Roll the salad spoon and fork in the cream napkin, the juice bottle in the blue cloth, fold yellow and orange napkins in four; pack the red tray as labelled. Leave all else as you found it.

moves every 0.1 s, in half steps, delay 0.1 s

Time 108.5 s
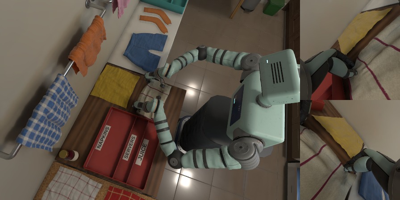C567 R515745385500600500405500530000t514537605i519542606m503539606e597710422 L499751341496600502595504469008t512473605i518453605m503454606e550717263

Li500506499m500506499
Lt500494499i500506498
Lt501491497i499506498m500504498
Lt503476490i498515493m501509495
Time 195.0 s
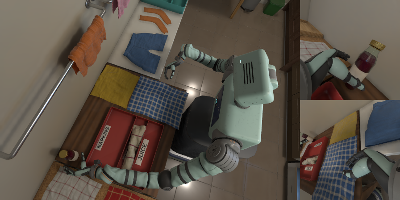C567 R547733389490528405422557525015t513526604i518553605m503553605e638738420 L419735261436531571574500567081t512510603i518411604m503411605e537726239

L485504519
L485504519
L488504518
L493502510
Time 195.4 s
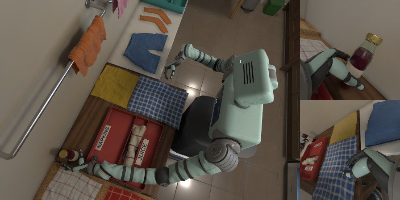C567 R547733389490528405422558525015t513526604i518553605m503553605e638738420 L415737266436531571574500567081t512510603i518411604m503411605e534724244

hold
hold
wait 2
Lt500494501i500503501m500503500
Lt500488501i500508501m500508500
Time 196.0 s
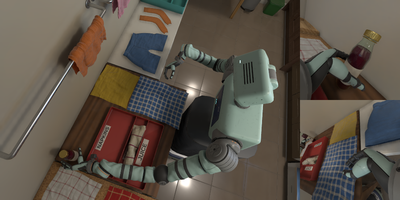C567 R547733389490528405422558525015t513526604i518553605m503553605e638738420 L414737267436531570574500567081t512510603i518411604m503411605e532724245

Lt500485501i500512501m500512500
Lt500488500i500511500m500512500
Lt500489500i500510500m500512500
Lt500495500i500510500m500512500
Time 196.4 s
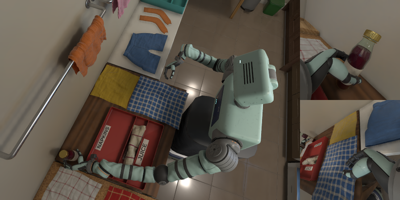C567 R547733389490528405422558525015t513526604i518553605m503553605e638738420 L414737267436531571574500567058t513495605i517424606m503423605e532724245

Lt500494500i500509500m500505500
Lt500496500i500499500m501500500
Lt501484498i500506499m500503499
Lt502470493i500516498m500509498
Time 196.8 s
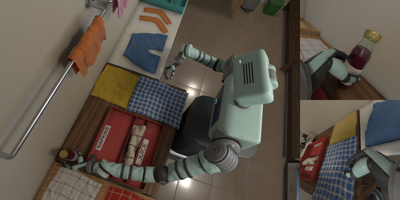C567 R547733389490528405422558525015t513526604i518553605m503553605e638738420 L414737267436531570574500567049t513490605i517429606m504429605e532724245

Lt503461487i500525495m500515497
hold
Li499526494m500516496
Lt503467489i499524495m500515497
Lt502471492i499520497m500513498
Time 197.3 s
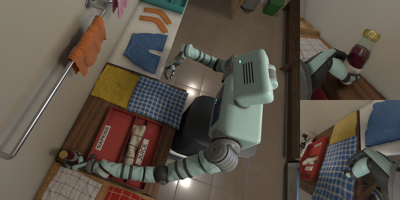C567 R547733389490528405422558525015t513526604i518553605m503553605e638738420 L414738267436531571574500567044t513486604i518430605m503429605e532724245

Lt502477495i499515498m501510499
Lt501482496i499512498m501508499
Lt501485497i500510499m500507499
Lt501487498i500508499m500506499
Lt501485498i500510499m500508499
Lt502480497i499513499m500509499
Lt502475494i499516498m500510498
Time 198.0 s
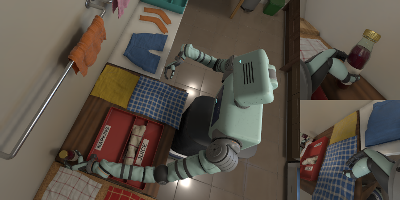C567 R547733389490528405422558525015t513526604i518553605m503553605e638738420 L414737267436531570574500567046t513488604i518430605m503430605e532724245

Lt502472493i499517497m500511498
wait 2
Lt502473494i500516498
Lt502475494i500515498m501510498
Lt502477495i500514499m501509499
Lt501479496i500513499m501508499
